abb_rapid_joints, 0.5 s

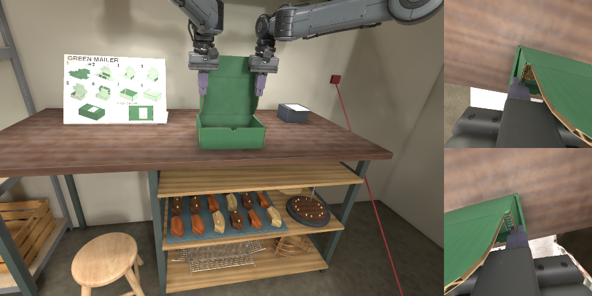R joints -9 8 -40 98 17 -83 26, 315 -63 191, 7 0 -100, -5 -100 0, 2. L joints -17 5 -26 103 33 -80 -3, 314 145 191, 8 0 -100, 6 -100 0, 2. Torso joints 768. Base. Camera -452 206 336, 89 -17 -43, -16 -99 6
T_ROB_R: MoveAbsJ [-8.6,8.2,-39.8,98.2,17.4,-82.9,26.2], vmax, fine, tool0;
T_ROB_R: g_MoveTo 2.1;
T_ROB_L: MoveAbsJ [-16.9,4.6,-25.7,102.9,32.5,-80.3,-2.8], vmax, fine, tool0;
T_ROB_L: g_MoveTo 2.0;
Set_torso [767.7];
Set_base [0.0,0.0,0.0];

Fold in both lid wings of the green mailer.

T_ROB_R: MoveAbsJ [-3.9,21.7,-70.1,96.0,42.6,-58.7,35.8], vmax, fine, tool0;
T_ROB_R: g_MoveTo 0.0;
T_ROB_L: MoveAbsJ [-33.1,3.2,-23.2,103.7,25.7,-44.0,1.1], vmax, fine, tool0;
T_ROB_L: g_MoveTo 0.0;
Set_base [-0.1,0.1,0.0];
